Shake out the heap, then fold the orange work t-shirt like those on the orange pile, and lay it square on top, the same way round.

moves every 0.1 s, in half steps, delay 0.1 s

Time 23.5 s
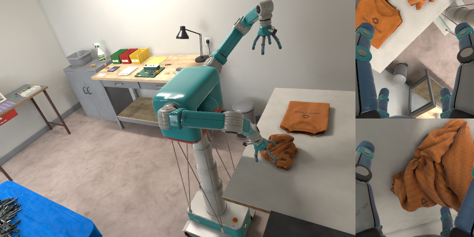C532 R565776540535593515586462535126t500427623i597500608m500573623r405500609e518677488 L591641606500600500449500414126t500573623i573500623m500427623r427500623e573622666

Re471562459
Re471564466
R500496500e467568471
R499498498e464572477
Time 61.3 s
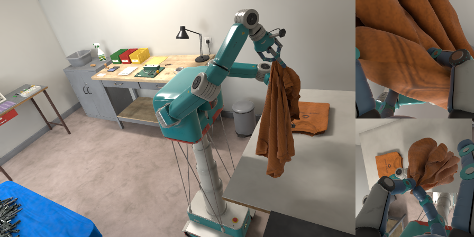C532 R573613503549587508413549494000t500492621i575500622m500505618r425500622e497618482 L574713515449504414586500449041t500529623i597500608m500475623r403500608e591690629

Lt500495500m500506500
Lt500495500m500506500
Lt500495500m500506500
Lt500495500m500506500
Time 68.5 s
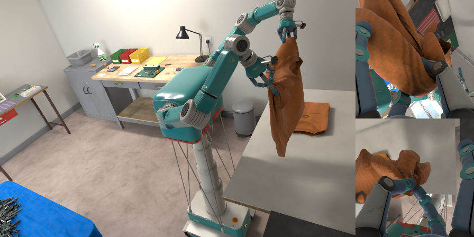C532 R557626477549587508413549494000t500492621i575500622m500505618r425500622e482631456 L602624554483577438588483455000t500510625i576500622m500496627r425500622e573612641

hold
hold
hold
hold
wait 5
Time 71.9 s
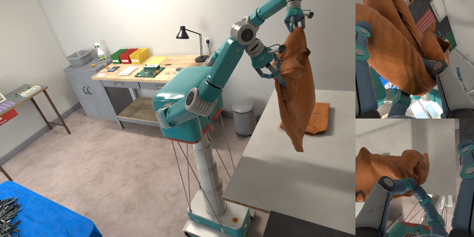C532 R563616473549587508413549494000t500492621i575500622m500505618r425500622e489624466 L609612550483577438588483455000t500510625i576500622m500496627r425500622e571612621

hold
hold
R496496500
hold
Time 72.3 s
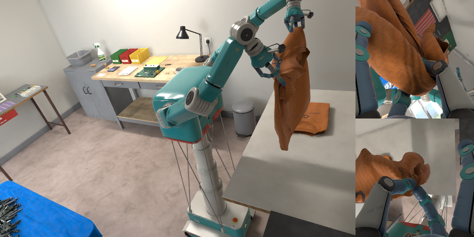C532 R563616474549587508413549494000t500492621i575500622m500505618r425500622e489624466 L609612551483577438588483455000t500510625i576500622m500496627r425500622e571612621

hold
hold
hold
hold
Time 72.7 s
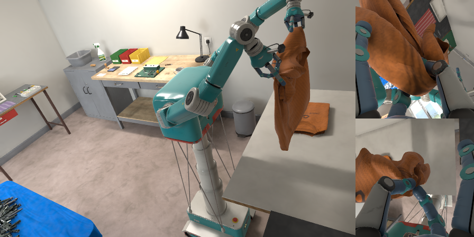C532 R562615474549587508413549494000t500492621i575500622m500505618r425500622e489624466 L609612551483577438588483455000t500510625i576500622m500496627r425500622e571611621

hold
R499518514502504499500e487512482 L488496495
R499540526505506497500e485524467 L479494487
R500550528505508497500 L474492483
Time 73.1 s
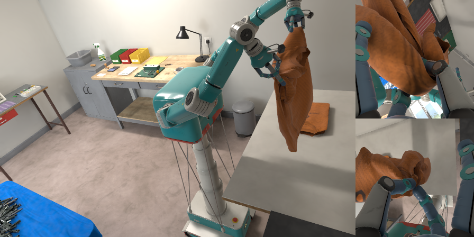C532 R563619476550587508413550496000t500492621i575500622m500505618r425500622e487626462 L608612550483577438588483455000t500510625i576500622m500496627r425500622e571611622

R500548528505508497500 L474492483
R501548530508508498500 L476492484
R502548531508508498500 L476492486
R501548530505508497500 L475494485
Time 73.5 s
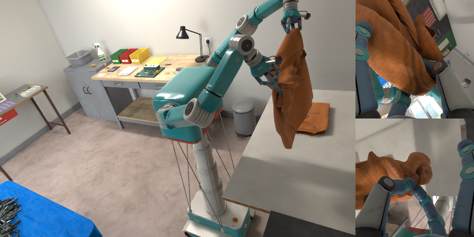C532 R564630482552585509414552504000t500492621i575500622m500505618r425500622e486634457 L603611546483577438588483455000t500510625i576500622m500496627r425500622e569609622

R498546529505508497500 L476494484
R499548531506508499500 L476492484
R501548530506508499500 L476492484
R501548530505508497500 L475494485
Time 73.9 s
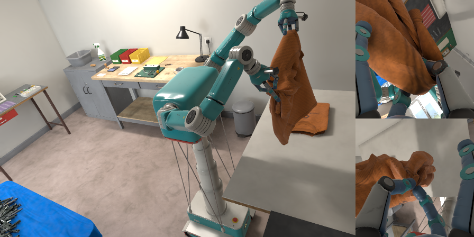C532 R564641488554584509416553512000t500492621i575500622m500505618r425500622e486641453 L598610542484577438588483455000t500510625i576500622m500496627r425500622e568608621

R501548530505508497500 L475494485
R501548530505508497500 L475492485
R501546530505506497500e498520492 L477494485
R499528519504504500500e497512495 L485496490
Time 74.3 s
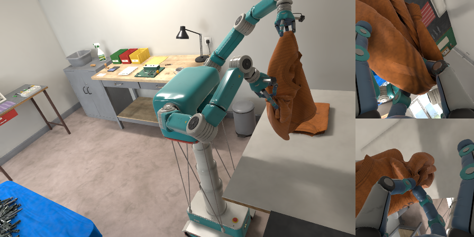C532 R565652494556582509418554519000t500492621i575500622m500505618r425500622e486647451 L593610538484577438588483456000t500510625i576500622m500496627r425500622e567607621

hold
hold
hold
hold
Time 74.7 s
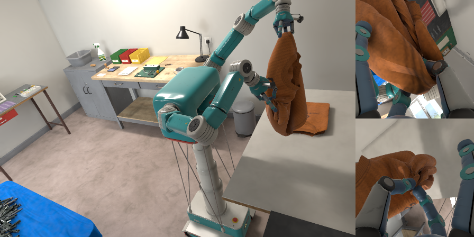C532 R565655495556582510418554521000t500492621i575500622m500505618r425500622e486647451 L592610537484577438588483455000t500510625i576500622m500496627r425500622e567607620

hold
hold
hold
hold
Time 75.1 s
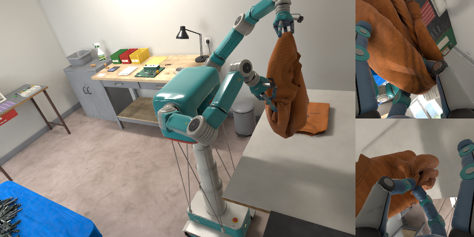C532 R565655495556582510418554521000t500492621i575500622m500505618r425500622e486647451 L592610537484577438588483455000t500510625i576500622m500496627r425500622e567607620

hold
hold
hold
hold
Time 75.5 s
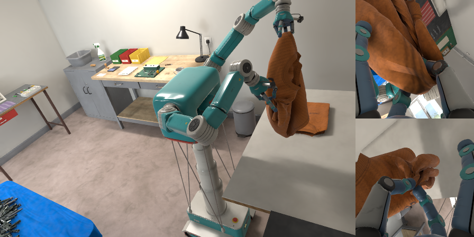C532 R565655495556582510418554521000t500492621i575500622m500505618r425500622e486647451 L592610537484577438588483456000t500510625i576500622m500496627r425500622e567607620

hold
hold
hold
hold
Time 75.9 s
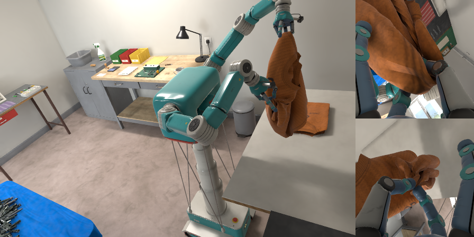C532 R565655495556582510418554521000t500492621i575500622m500505618r425500622e486647451 L592610537484577438588483456000t500510625i576500622m500496627r425500622e567607620

hold
hold
hold
hold
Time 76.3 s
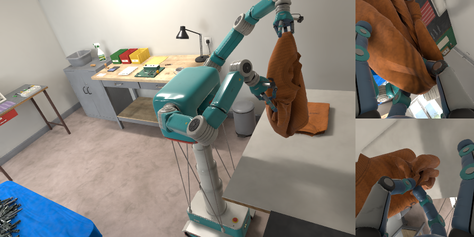C532 R565655495556582510418554521000t500492621i575500622m500505618r425500622e486647451 L592610537484577438588483456000t500510625i576500622m500496627r425500622e567607620

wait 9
Rt500520484i501500500m500475479r499500499
Rt500502496i508500496m500495495r491500496
Rt500476503i514500492m500525505r484500491
Rt500469503i515500491m500538505r485500491
Rt500468503i513500491m500538505r487500490
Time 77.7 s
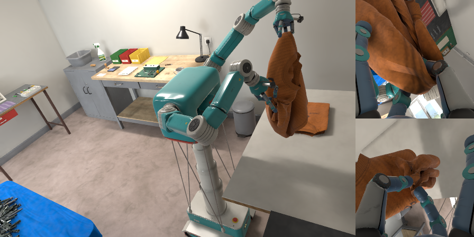C532 R565655495556582510418554521035t500474623i588500615m500522622r411500615e486647451 L592610537484577438588483456000t500510625i576500622m500496627r425500622e567607620

Rt500483500i508500493m500522501
Rm500509500
Ri503500497m500502500
hold
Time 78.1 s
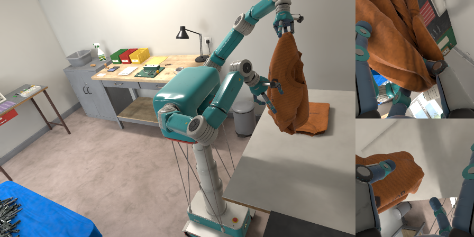C532 R565655495556582510418554521073t500457623i593500611m500543623r404500608e486647451 L592610537484577438588483456000t500510625i576500622m500496627r425500622e567607620

Ri503500497
Ri503500497
hold
R492498498501500497500
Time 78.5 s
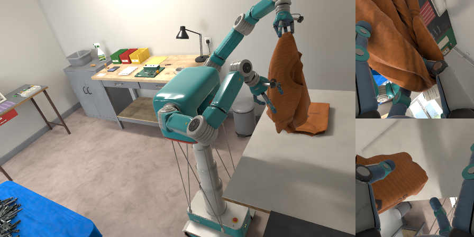C532 R565655495556582510418554521073t500457623i593500611m500543623r403500608e486647451 L592610537484577438588483456000t500510625i576500622m500496627r425500622e567607620

R483498491504498495500
R469498479508498493500 L497496502498506497500
R451498464509498492500 L497496502496518486500
R437498456509498492500 L498496501494526478500
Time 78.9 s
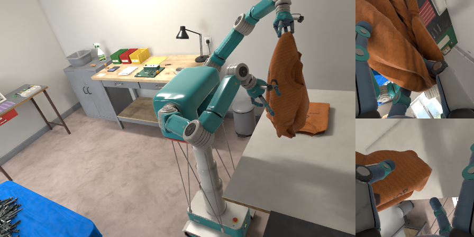C532 R559655491560579514420556522073t500457623i593500611m500543623r403500608e478651446 L593610537483577438584479451000t500510625i576500622m500496627r425500622e567607620

R429498451507498491500 L496496500493530476500
R429498451507498491500 L497496502493530476500e501498502
R436498454508498493500 L498496504492530475500
R444498461509498495500 L497496502492530475500
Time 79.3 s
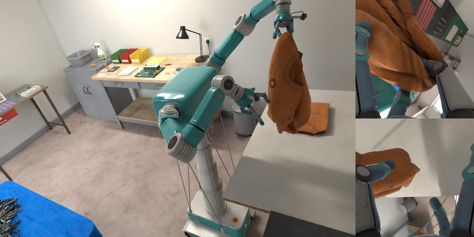C532 R545655480565574519424560525073t500457623i593500611m500543623r403500608e459655439 L592609537483577438566462435000t500510625i576500622m500496627r425500622e567607621

R458498471508496493500 L498498501493530476500
R474498483509498495500 L501496502493530476500
R489498493513500499500 L499496503492530475500
R497500499517500502500 L497496502492530475500
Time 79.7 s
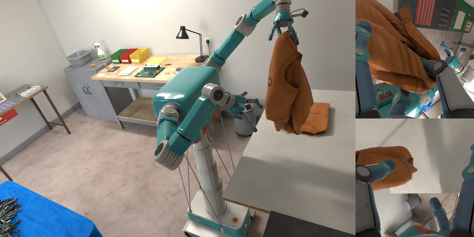C532 R539655476567570526426560529073t500457623i593500611m500543623r403500608e449659437 L592610537483577438541449425000t500510625i576500622m500496627r425500622e568608620

R500502500519500501500 L499496503493530476500
R500504500519500501500 L498496501493530476500
R497506499517500502500 L497498499493530476500
R498508501517500502500 L498496501491530477500
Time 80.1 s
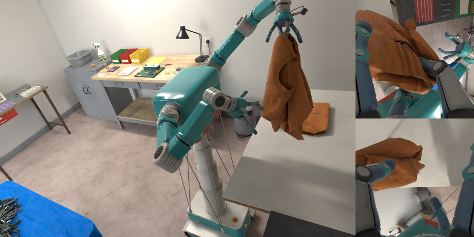C532 R539656476566567534425556536073t500457623i593500611m500543623r403500608e448661437 L592610537483577438517441421000t500510625i576500622m500496627r425500622e569609620

R499510503517500502500 L498496504491530477500
R498512501517500502500 L499496503492530475500
R498514501519500501500 L498496501492530475500
R500516500517500502500 L496496500493530476500
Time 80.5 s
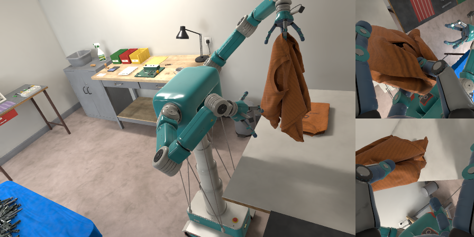C532 R539659476565562544425549544073t500457623i593500611m500543623r403500608e446666437 L593609537483577438484436425000t500510625i576500622m500496627r425500622e570610620

R501518502517500502500e490516499 L497496502493530476500
R502520503517500502500 L499496503493528476500
R499520503519502501500 L498496501493528476500
R499522503519502501500 L497496502493528476500
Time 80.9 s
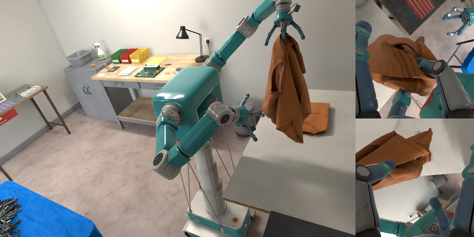C532 R540663476565556551424542550073t500457623i593500611m500543623r403500608e444671437 L593609537483577438457438435000t500510625i576500622m500496627r425500622e570611619

R502524503517500502500 L497498502493528476500
R503526505517500502500 L498496501491528477500
R503528505517500502500 L499496503491528477500
R503530505517500502500 L498496501494528478500
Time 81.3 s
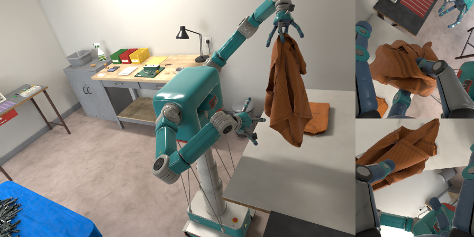C532 R541670477565549558424534556073t500457623i593500611m500543623r403500608e443677437 L593610537483577438434444450000t500510625i576500622m500496627r425500622e571612620

R503530505517500502500 L497496502494528478500e497498499
R505530504519500501500 L497498502493528476500
R506532506519500501500 L497496502493528476500
R507534508516500500500 L498496501493528476500
